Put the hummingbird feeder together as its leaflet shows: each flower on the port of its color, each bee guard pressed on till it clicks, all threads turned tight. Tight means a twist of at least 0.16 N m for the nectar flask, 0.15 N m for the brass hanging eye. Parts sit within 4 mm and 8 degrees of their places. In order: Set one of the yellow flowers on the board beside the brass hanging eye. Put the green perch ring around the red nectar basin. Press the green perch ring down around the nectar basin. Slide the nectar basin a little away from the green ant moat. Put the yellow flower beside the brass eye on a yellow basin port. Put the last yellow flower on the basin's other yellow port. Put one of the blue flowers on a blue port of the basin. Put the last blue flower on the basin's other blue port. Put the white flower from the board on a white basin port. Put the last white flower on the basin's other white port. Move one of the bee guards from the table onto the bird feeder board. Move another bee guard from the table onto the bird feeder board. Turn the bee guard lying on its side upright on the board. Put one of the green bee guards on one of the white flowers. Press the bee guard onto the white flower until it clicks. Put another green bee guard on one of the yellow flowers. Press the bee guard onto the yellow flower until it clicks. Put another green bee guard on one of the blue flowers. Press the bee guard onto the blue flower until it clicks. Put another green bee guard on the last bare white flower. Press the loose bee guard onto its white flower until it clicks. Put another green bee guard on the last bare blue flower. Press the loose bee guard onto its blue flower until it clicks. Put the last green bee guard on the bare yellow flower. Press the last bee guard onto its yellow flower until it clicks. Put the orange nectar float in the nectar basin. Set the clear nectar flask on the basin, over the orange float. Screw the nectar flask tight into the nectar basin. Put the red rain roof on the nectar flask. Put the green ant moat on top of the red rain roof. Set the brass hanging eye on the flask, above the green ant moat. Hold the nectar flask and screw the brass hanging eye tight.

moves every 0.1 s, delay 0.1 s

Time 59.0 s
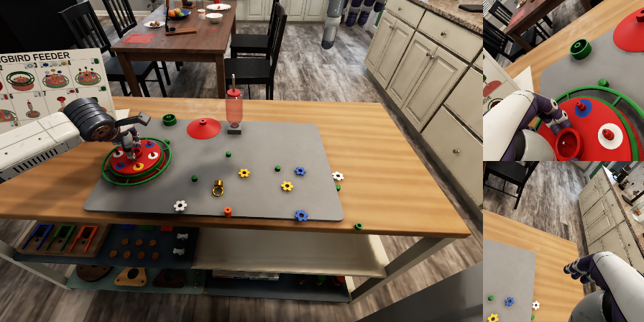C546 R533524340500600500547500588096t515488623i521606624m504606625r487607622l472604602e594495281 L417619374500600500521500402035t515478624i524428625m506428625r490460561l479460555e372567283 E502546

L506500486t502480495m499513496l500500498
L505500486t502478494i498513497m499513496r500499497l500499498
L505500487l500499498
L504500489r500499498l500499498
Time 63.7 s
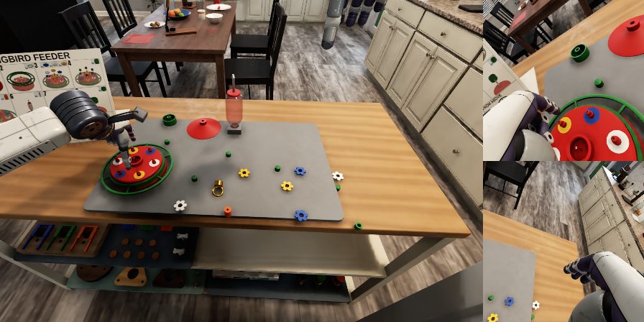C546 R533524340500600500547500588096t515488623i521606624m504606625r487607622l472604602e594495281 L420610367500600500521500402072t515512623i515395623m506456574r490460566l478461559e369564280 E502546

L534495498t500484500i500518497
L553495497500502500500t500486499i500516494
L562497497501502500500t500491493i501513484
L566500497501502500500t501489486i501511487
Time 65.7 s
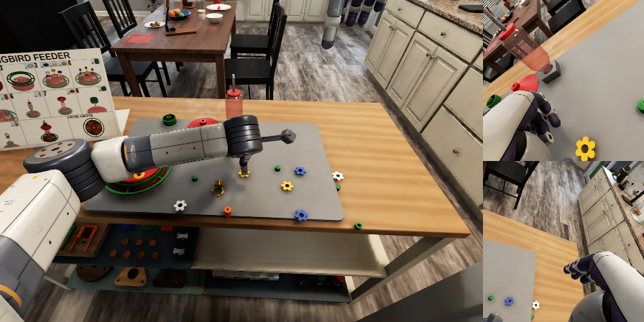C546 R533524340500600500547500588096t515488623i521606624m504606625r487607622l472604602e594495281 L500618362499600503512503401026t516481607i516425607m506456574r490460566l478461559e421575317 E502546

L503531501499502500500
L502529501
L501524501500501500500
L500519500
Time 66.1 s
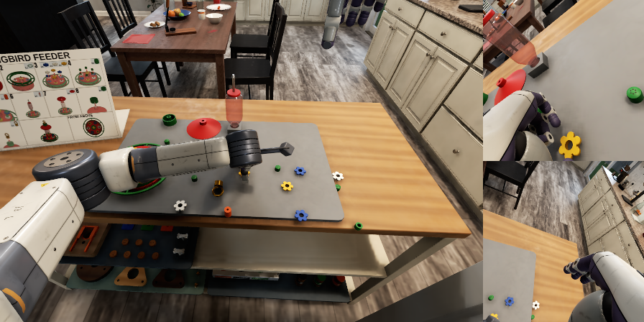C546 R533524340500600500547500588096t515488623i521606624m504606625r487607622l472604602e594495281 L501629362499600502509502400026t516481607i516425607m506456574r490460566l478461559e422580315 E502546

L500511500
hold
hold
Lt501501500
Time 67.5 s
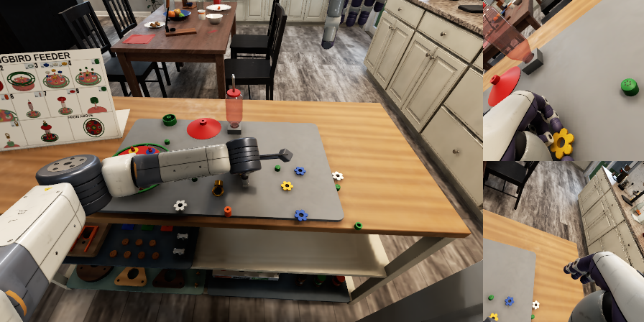C546 R533524340500600500547500588096t515488623i521606624m504606625r487607622l472604602e594495281 L501632362500600503509503400020t516480606i517433608m506456574r490460566l478461559e422582315 E502546

Li501506500
hold
Li500505500
Lt500497500i500502499m500500499r500500499l501499500
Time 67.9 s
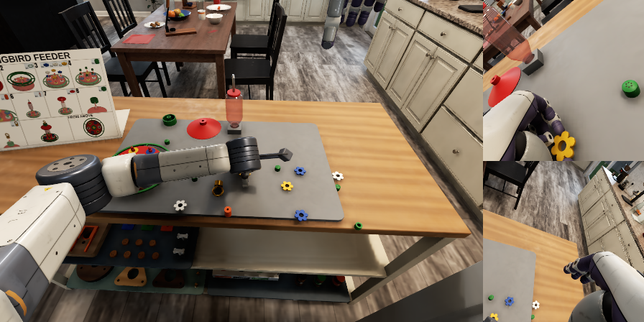C546 R533524340500600500547500588096t515488623i521606624m504606625r487607622l472604602e594495281 L501632363500600503509503400019t516481606i518438608m506457574r490460566l478461559e422582314 E502546

Lt501495499i501503498m500500497r500500497l501499498
L499503499
L499503500t501496499i501504498m500500497r500500497l501500497
L499501501i500505498m500500497r500500497
L499497501m500500497r500500497l500500498
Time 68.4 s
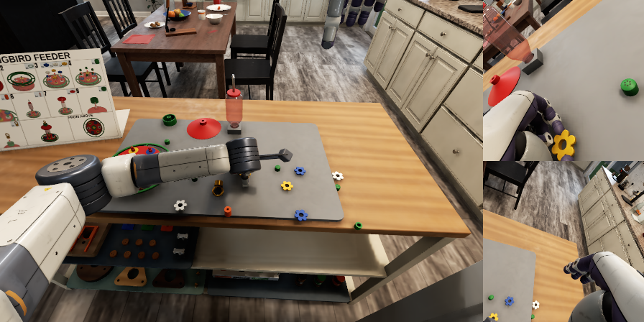C546 R533524340500600500547500588096t515488623i521606624m504606625r487607622l472604602e594495281 L501632362500600503509503400016t516478606i518438608m506456571r490460563l479461557e422583314 E502546

L493490503m500500497r500500497l500500498e493491501
L482481504500501500500e482485500
L466473507500502500500t500499499i501504499m500500497r500499498l500499498
L451470509500502500500t499500499m500499499l500499499
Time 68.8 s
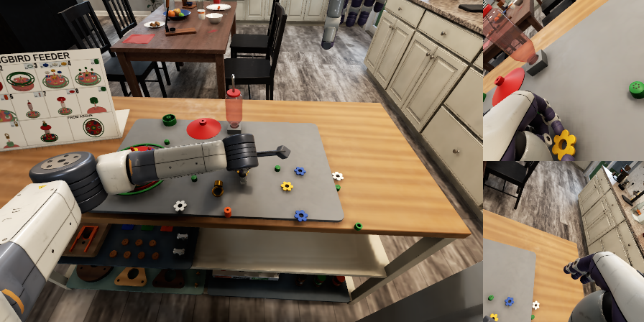C546 R533524340500600500547500588096t515488623i521606624m504606625r487607622l472604602e594495281 L497628363500600502508502400015t517478607i518438608m506456567r490460560l479461554e416578314 E502546

L441467512500503500500l500499500
L437468513500503500500m500500501r499499501e447478479
L437470513500503500500e451477477
L436473513500503500500e453479473
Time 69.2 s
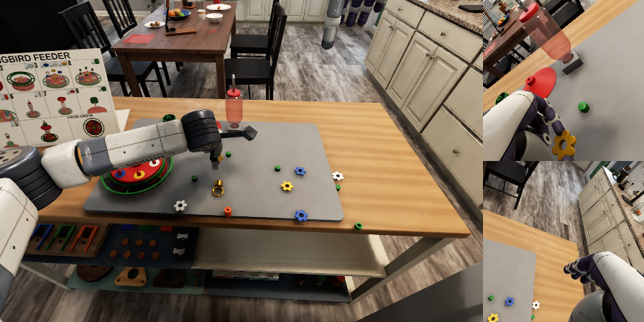C546 R533524340500600500547500588096t515488623i521606624m504606625r487607622l472604602e594495281 L478617367500600503505503400017t516479606i518439608m506456567r490459559l479459554e401573309 E502546

L435477513500503500500e456483470
L434480513500503500500e461485469
L432486514500503500500e465489468
L432493514500503500500e469491468
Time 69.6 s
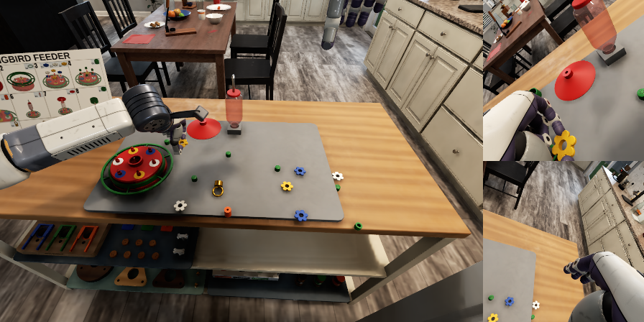C546 R533524340500600500547500588096t515488623i521606624m504606625r487607622l472604602e594495281 L453608372500600503501503400016t516479606i518439608m506456567r490459560l478459554e384565298 E502546

L431504514500503500500
L434514513500503500500
L440524511500503500500
L452529510500503500500t500498500
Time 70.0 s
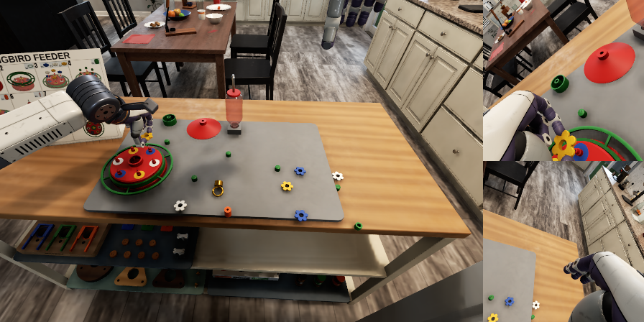C546 R533524340500600500547500588096t515488623i521606624m504606625r487607622l472604602e594495281 L427608378500600503496503400016t516479606i518439608m506456567r490459560l478459554e374563287 E502546

L468525506i500504498r500500499
L486514503t500497499m500500499l500500499
Li501505498r500499498
Lt500499499i501503499
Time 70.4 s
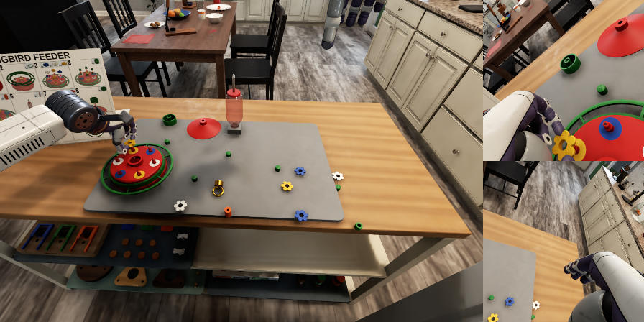C546 R533524340500600500547500588096t515488623i521606624m504606625r487607622l472604602e594495281 L413617381500600502494502400016t516478607i518439608m506456567r490459560l478459554e371565282 E502546

Lr500499500l501500500
L500501500m500500501r500500501l501500501
L500505501500498500500i500504498
L500510501500496500500r500501501
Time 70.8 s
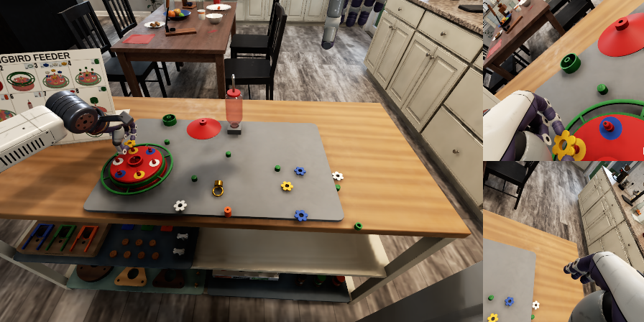C546 R533524340500600500547500588096t515488623i521606624m504606625r487607622l472604602e594495281 L413617381500600503494503400016t516478607i518438608m506456566r490458559l479459554e371565282 E502546

L500514500
L500514500
L500510500
hold
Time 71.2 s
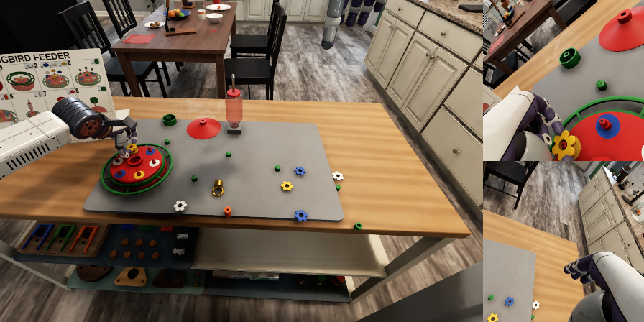C546 R533524340500600500547500588096t515488623i521606624m504606625r487607622l472604602e594495281 L413622381500600503497503400016t516478607i518439608m506456567r490459560l479459554e372567283 E502546

hold
hold
Li501503499m500500501
Lt500499500i500501500m500500501
Lt500501500i500499500m500500499
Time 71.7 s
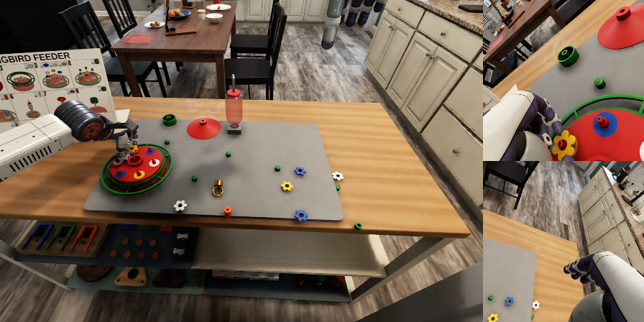C546 R533524340500600500547500588096t515488623i521606624m504606625r487607622l472604602e594495281 L413622381500600503497503400016t516478607i518438608m506456568r490459560l479459554e372567283 E502546

Lt499504500i499497500m500500499
Lt498505500i499495499
Lt498509504i498485499m500500503r500500502l500500502
Lt500503500i499489499m500500505r500502503
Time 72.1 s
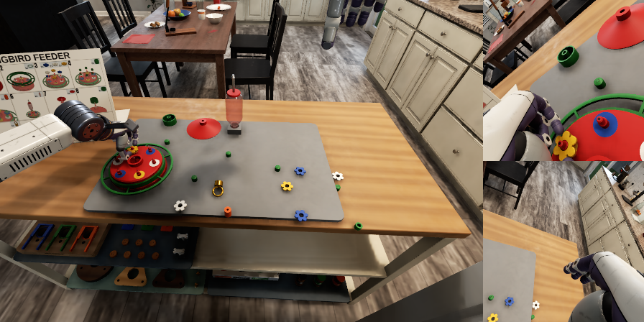C546 R533524340500600500547500588096t515488623i521606624m504606625r487607622l472604602e594495281 L413622381500600503497503400021t515482607i517435608m506456567r490459560l479459554e372567283 E502546

Lt501498499m500500506r500502503l500500503
L500498500t502495497i500499500r500501503
L500487500t501497499
L503476499m500500501l500501501e499489502
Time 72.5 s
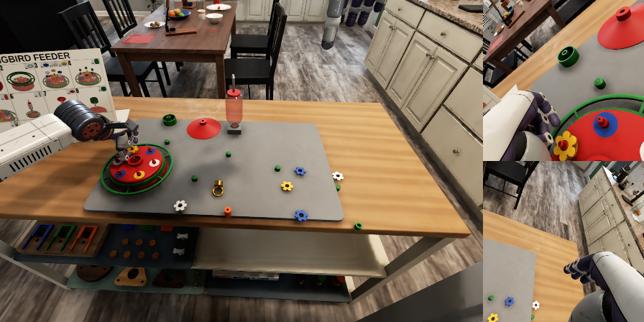C546 R533524340500600500547500588096t515488623i521606624m504606625r487607622l472604602e594495281 L413622381500600503497503400027t516483607i516424607m506456573r490461563l478459557e372567283 E502546

L518475496m500500501r500499502
L536482491500501500500l500501501
L554490486500502500500
L561494484500502500500l501500501
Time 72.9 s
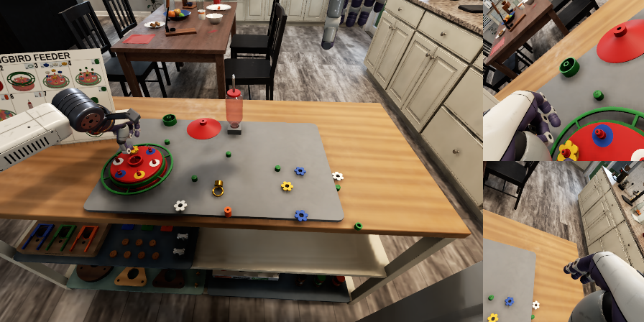C546 R533524340500600500547500588096t515488623i521606624m504606625r487607622l472604602e594495281 L419614379500600503497503400026t516482607i516424608m506456574r490460566l478460558e372565284 E502546

L565496484500502500500l501500501
L566498483499503500500e521505525
L565499483e525503528
L565500483500502500500
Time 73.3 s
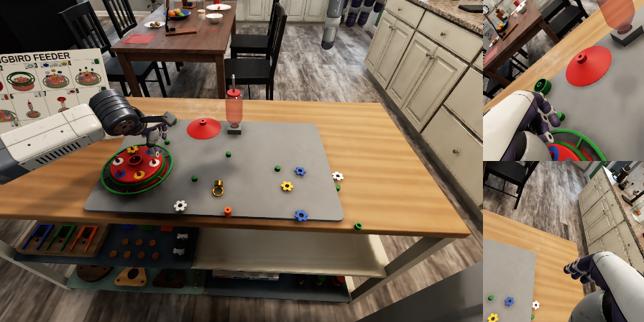C546 R533524340500600500547500588096t515488623i521606624m504606625r487607622l472604602e594495281 L443612373500600503494503400026t516482607i516424608m506456574r490459566l479461559e378567292 E502546

L565500484500502500500
L566501484500503500500
L566502483500503500500e540507529
L565502483500503500500e544505528
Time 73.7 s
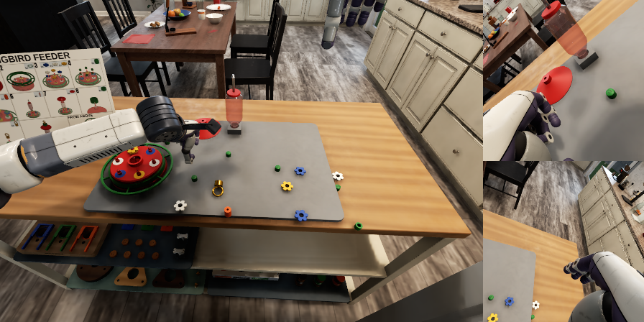C546 R533524340500600500547500588096t515488623i521606624m504606625r487607622l472604602e594495281 L468612366500600503491503400026t516482607i516424608m506456574r490459566l479461559e391570303 E502546

L565502483e546505526
L565504483500502500500e551507524
L565505483500502500500e553506521
L565505484500503500500
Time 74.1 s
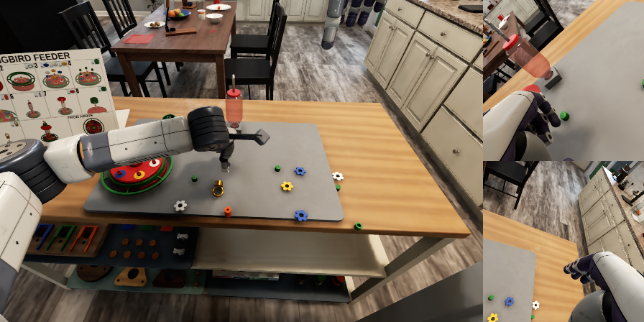C546 R533524340500600500547500588096t515488623i521606624m504606625r487607622l472604602e594495281 L493613359500600503488503401026t516482607i516424608m506456574r490459566l479461559e409572313 E502546

L565506483
L563508484500502500500
L555509485500502500500e551506505
L545509488e541504502
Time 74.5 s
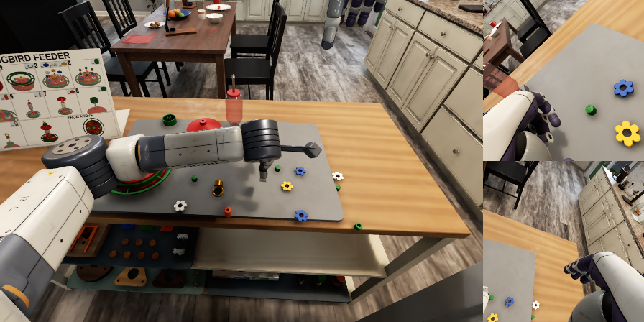C546 R533524340500600500547500588096t515488623i521606624m504606625r487607622l472604602e594495281 L518616353500600503485503401026t516482607i516424608m506456574r490459566l479461559e431575318 E502546

L526505493e524501501
L511502497
hold
hold
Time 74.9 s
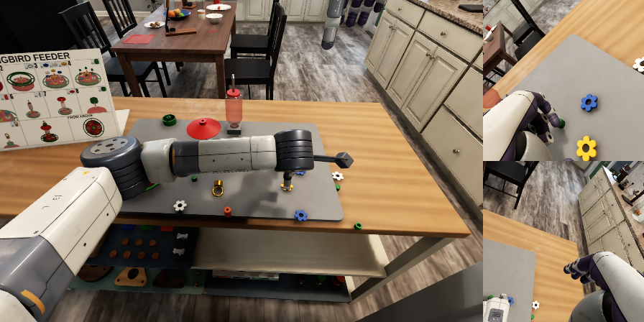C546 R533524340500600500547500588096t515488623i521606624m504606625r487607622l472604602e594495281 L530618349500600503484503401026t516482607i516424608m506456574r490459566l479461559e442575319 E502546

hold
L503513500500499500500
L505525500500497500500
L505531499
